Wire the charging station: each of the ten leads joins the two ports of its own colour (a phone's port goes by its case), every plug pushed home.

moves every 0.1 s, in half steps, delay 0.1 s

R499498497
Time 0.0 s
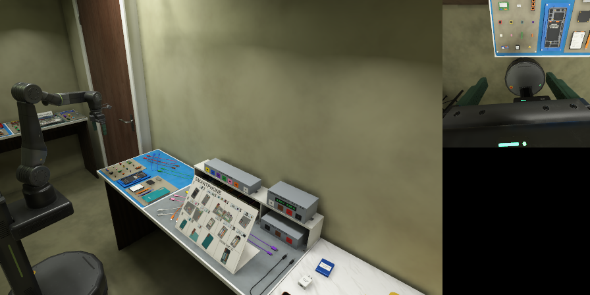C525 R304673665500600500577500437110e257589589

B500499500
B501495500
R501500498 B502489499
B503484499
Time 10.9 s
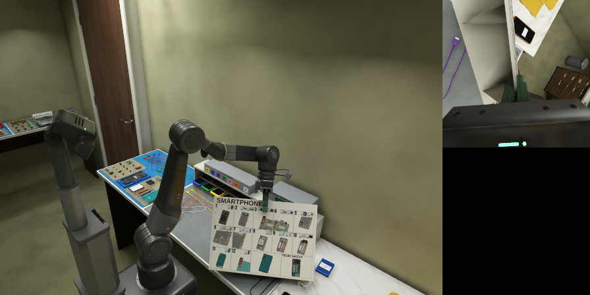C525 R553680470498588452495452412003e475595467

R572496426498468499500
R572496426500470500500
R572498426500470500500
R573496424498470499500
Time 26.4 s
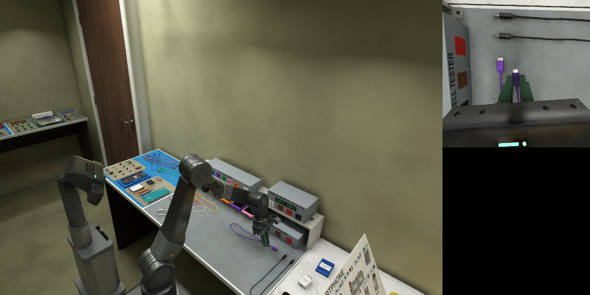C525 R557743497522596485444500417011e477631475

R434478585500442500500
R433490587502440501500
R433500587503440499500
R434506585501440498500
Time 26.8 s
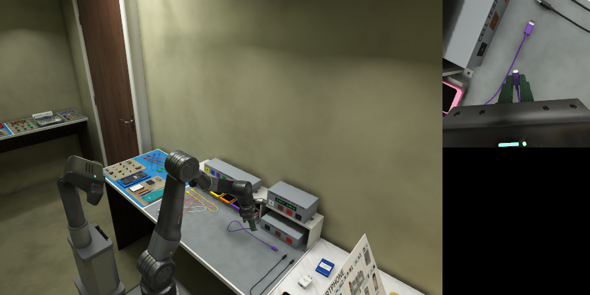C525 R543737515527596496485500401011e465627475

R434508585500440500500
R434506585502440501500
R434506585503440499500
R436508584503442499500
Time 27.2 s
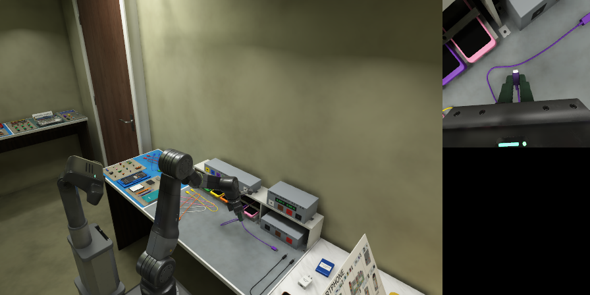C525 R528739534527596508531500405011e459627478

R442510580502446501500
R455512575502452501500
R482518564502468501500
R509524551502484501500
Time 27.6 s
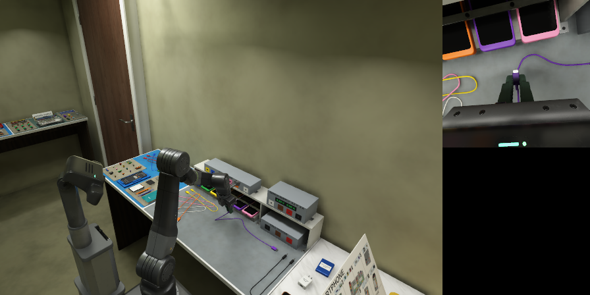C525 R515741552522596519567500425011e457629484

R518522534500494500500
R516516518500498500500
R508506506
R502500501
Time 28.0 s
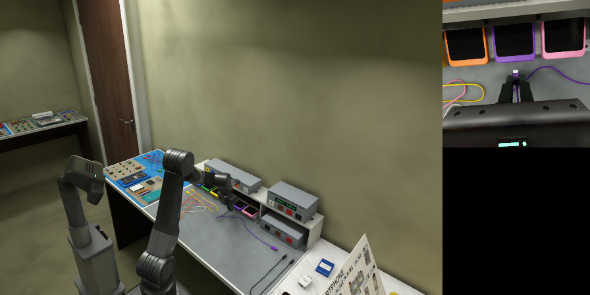C525 R518746561520596521572500431011e461633492

hold
hold
hold
R503500499501500498500
R506500502
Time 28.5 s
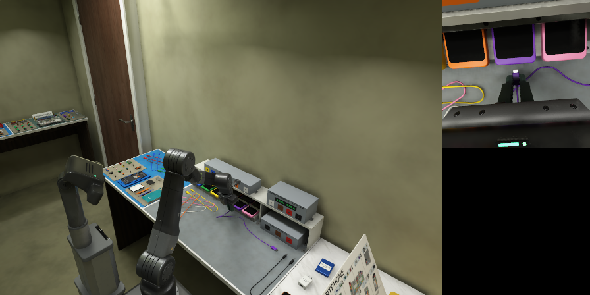C525 R518746561520596521572500431011e461633492

R507498505
R507498505
R507498505
R507500505
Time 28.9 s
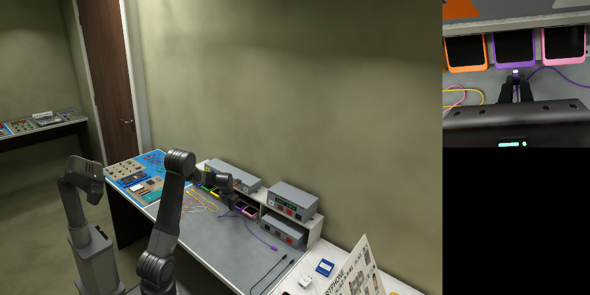C525 R520746563520596521572500431011e462633493

R508498508
R509498508
R512498512
R514498513
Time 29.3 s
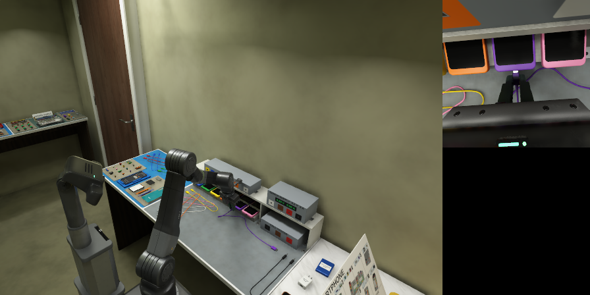C525 R521746563519596520572500431011e463634494

R515498515
R517498516
R517498516
R520500519
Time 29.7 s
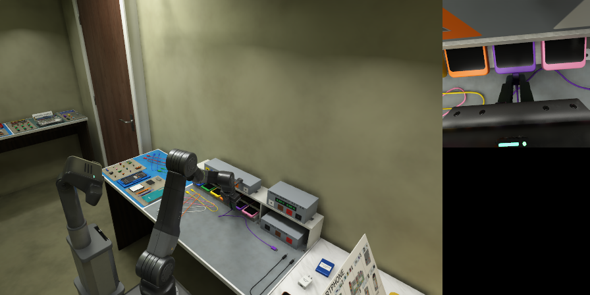C525 R521746564518596519572500431011e463635495

R502502501500500500500
hold
hold
hold
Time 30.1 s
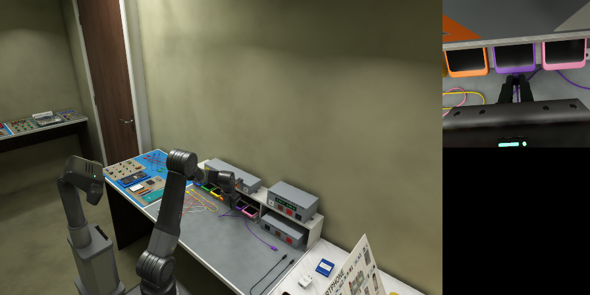C525 R521746564518597519572500431011e464635495

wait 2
R501502498
R497502497
hold
R498502495500500500500
hold
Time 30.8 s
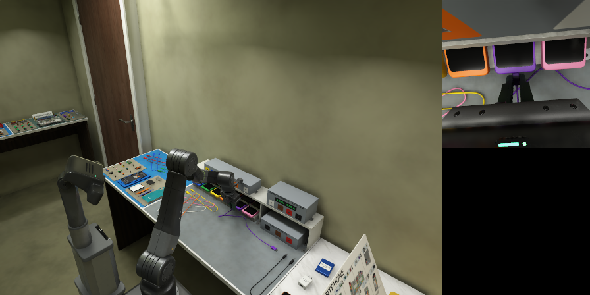C525 R521746564519596519572500431011e463635495

hold
R499498497500500500500
hold
hold
hold
R499498497500500500513
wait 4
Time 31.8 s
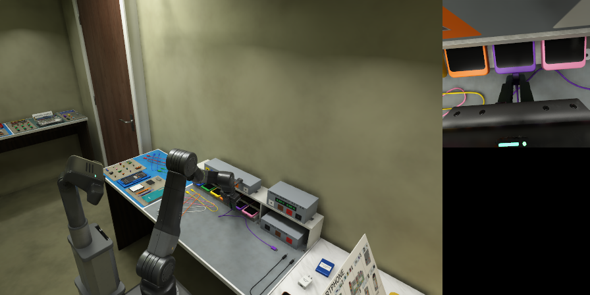C525 R521746564519596520572500431011e463635495

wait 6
R501498498
hold
hold
R490486487
R477470477499496502500
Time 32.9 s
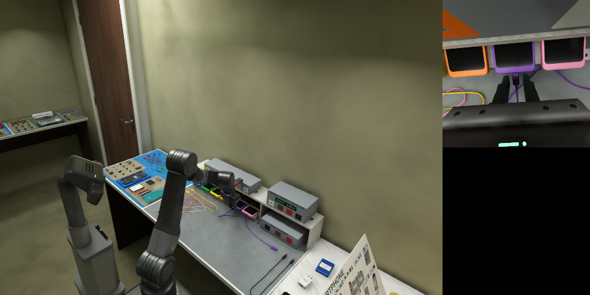C525 R521746564519596520572500431024e463635495

R464464476500480500500
R457472479500462500500
R454484485500450500500
R456492490500444500500
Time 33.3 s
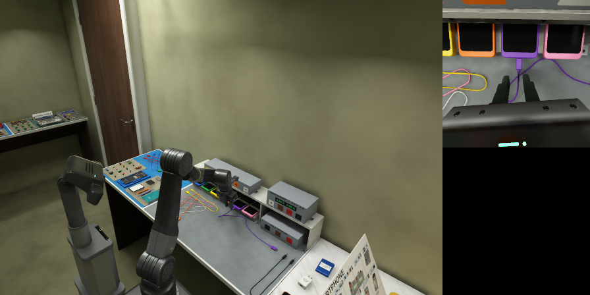C525 R514740559515596522582500442024e458630487

R458496491499442502500
R458496491499440502500
R457496493500440500500
R456496492500440500500
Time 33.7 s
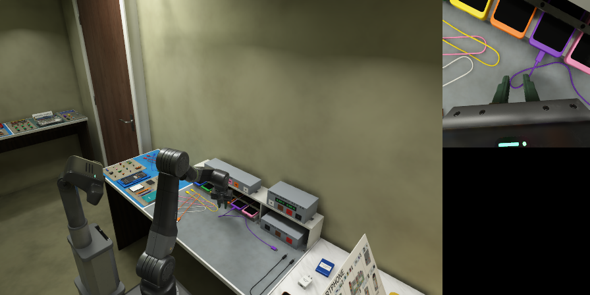C525 R505739557504596526599500483024e456628483

R456496492500440500500
R458496491500440500500
R458496491500440500500
R457496493500440500500
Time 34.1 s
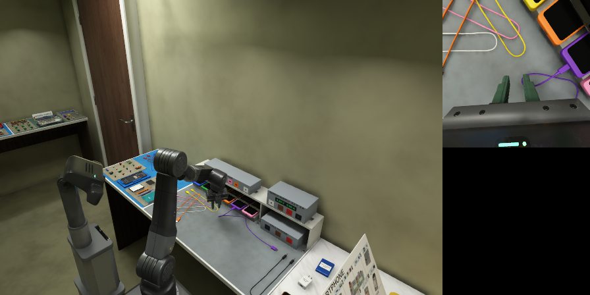C525 R495738556492596525596500529024e455627481

R457496493500440500500
R457496493500440500500
R458496491500440500500
R456498490498442499500
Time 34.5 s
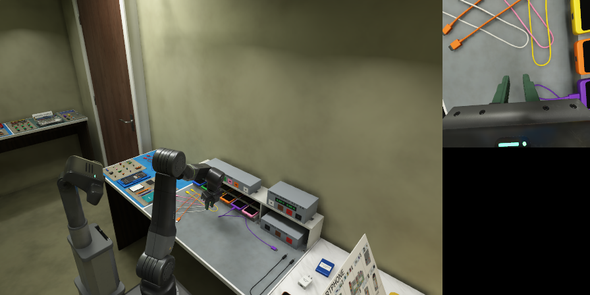C525 R486737555482596519573500569024e453627481

R456498492498442499500
R457496493500440500500
R457496493500440500500
R458496491500440500500
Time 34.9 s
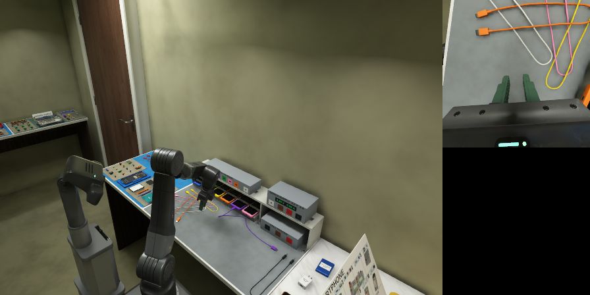C525 R475737553476597507529500596024e451627483

R458498491500440500500
R457498493500442500500
R457500493499442502500
R458504491499442502500
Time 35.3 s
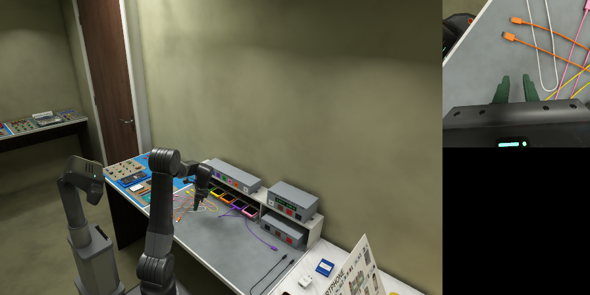C525 R467737551475597497489500599024e448627484

R458510491500440500500
R458514491500440500500
R457516493502442501500
R457516493502442501500
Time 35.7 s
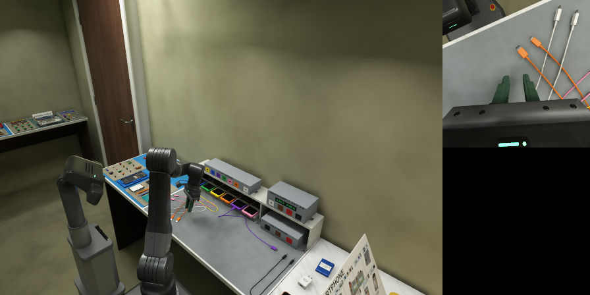C525 R458739550479597486446501584024e444628487

R460516492500446500500
R466516492500452500500
R473512493500460500500
R478508495500470500500
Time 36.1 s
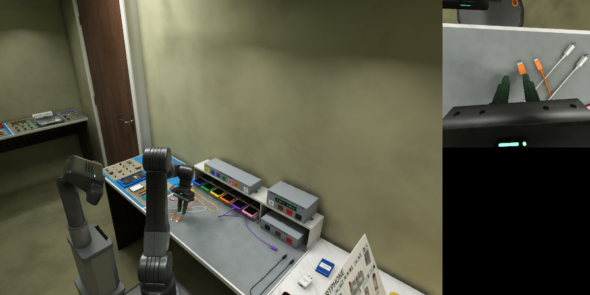C525 R449743549486597478416500555024e440629490

R484506496502478501500
R491504496502486501500
R494500498500492500500
hold
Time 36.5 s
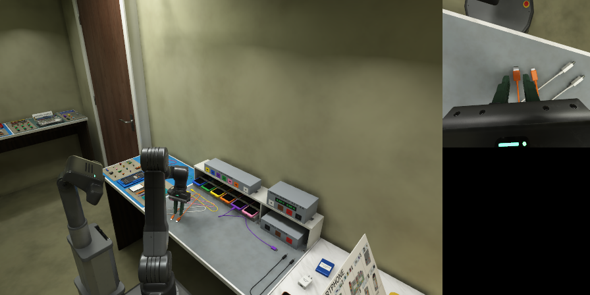C525 R445744548490597477408500539024e437629490

hold
hold
hold
R503512499500502500500
R504526500499504502500
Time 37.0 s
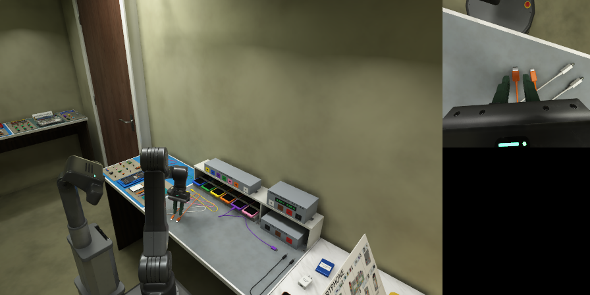C525 R445745548491597476407500538024e437630491

R504532500499504502500
R503532497
R502526496
R501518498
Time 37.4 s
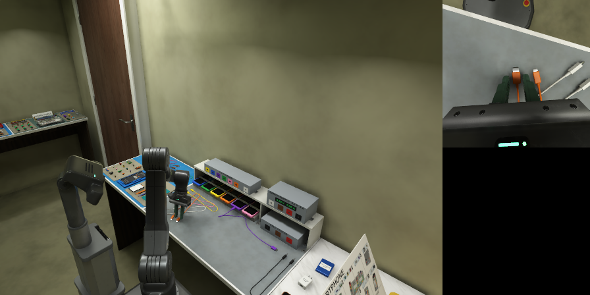C525 R446752548490596476408500539024e438632495

R500508500
R501502498
hold
R501498498500500500476
hold
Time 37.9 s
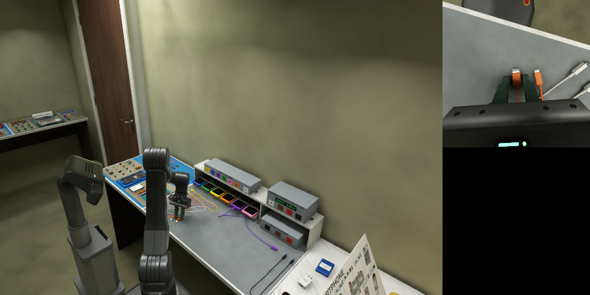C525 R446754548490597476408500539024e438633497

hold
hold
hold
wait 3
R501478498500502500500
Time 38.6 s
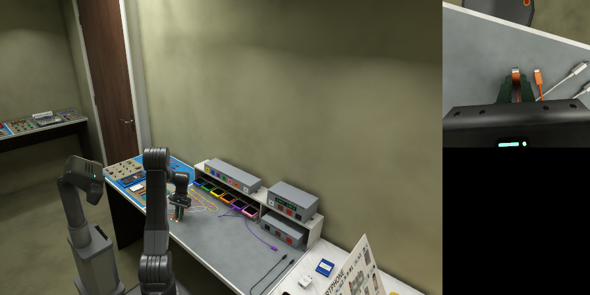C525 R446754548490596476408500539015e437633497

R500456504503504499500
R500440526505518498500
R501432548509534495500
R504430569512548492500
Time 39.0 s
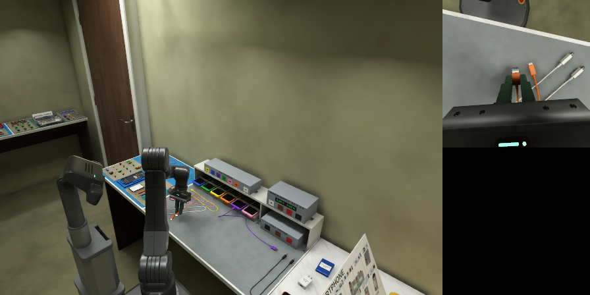C525 R446743553489597480413500549015e438630493

R504432578513554490500
R504432582511556489500
R504432584512556488500
R504432584511558489500
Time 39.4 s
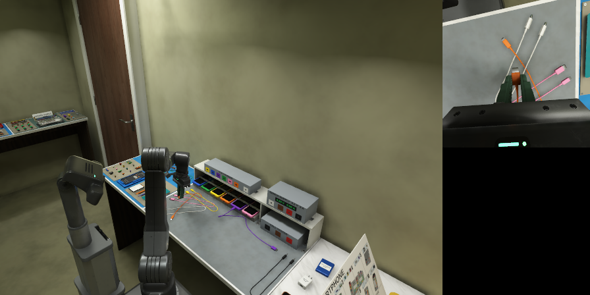C525 R446728570491599493440500580015e438630492

R502432583508558491500
R504434584509558495500
R503436586511558500500
R505436585513558505500
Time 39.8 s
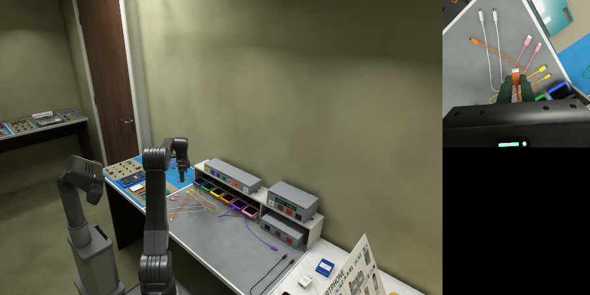C525 R447713590495600503480497598015e437633498

R504438584516558509500
R504438582518558508500
R503438580520558509500
R505438576520556509500
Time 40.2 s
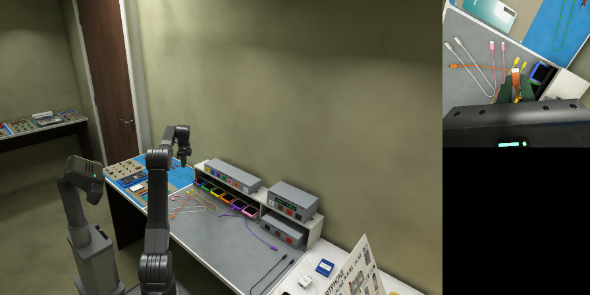C525 R448700609494598517525485596015e437638506

R507436570520556509500
R513430557519556510500
R517424542520556515500
R524420525520554519500
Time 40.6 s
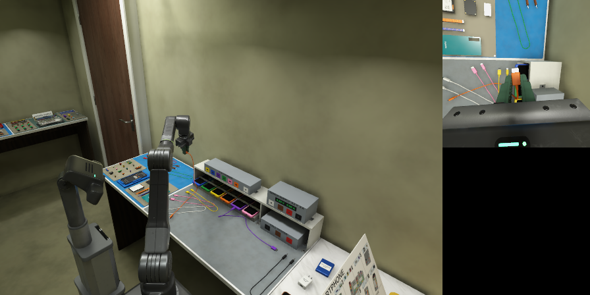C525 R450685624497594533564476573015e437643513

R528416512519550521500
R532414502520548524500
R532414496523546523500
R533412494526544520500
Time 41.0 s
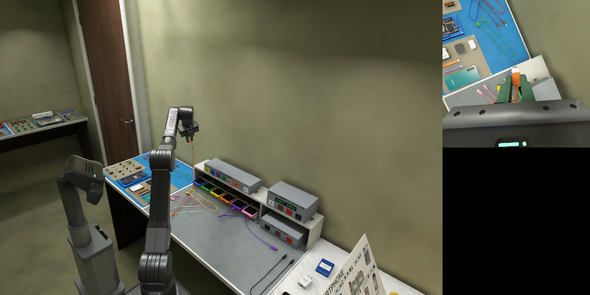C525 R456667627497588548590481539015e440642512

R532412492527544518500
R530414491525542519500
R529416488523538518500
R524420484521534517500
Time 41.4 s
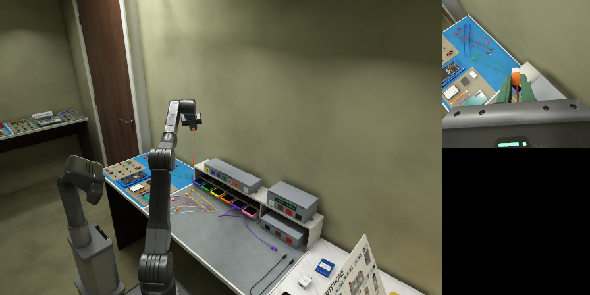C525 R464646625504576565600493502015e441636504

R519422482518530519500
R512426477515526521500
R508432475512522523500
R507434473514518523500
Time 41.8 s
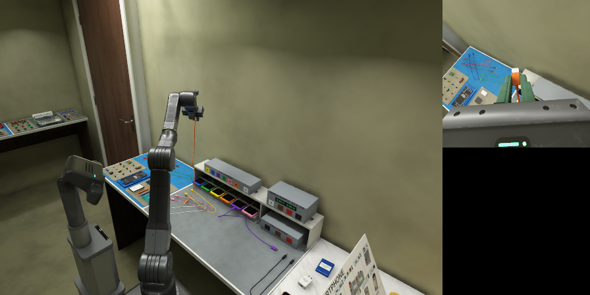C525 R467630621507569572598510481015e442635501

R507434473515516521500
R508432471516516520500
R507436473518516519500
R507434473521516517500
